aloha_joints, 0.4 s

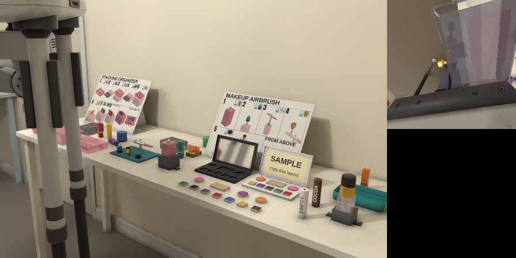R joints -80 94 88 123 85 89 92, 626 130 967, 1 0 -100, 71 -70 1, 3. Torso joints 681. Base. Camera -1147 -452 1364, 96 -8 -27, -8 -100 1
[-1.402, 1.645, 1.529, 2.143, 1.492, 1.559, 1.603, 0.02, 0.681, 0.000, 0.000, 0.000]

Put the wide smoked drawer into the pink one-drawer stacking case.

[-1.578, 1.567, 1.659, 2.290, 1.631, 1.495, 1.632, 0.00, 0.679, 0.000, 0.000, 0.000]
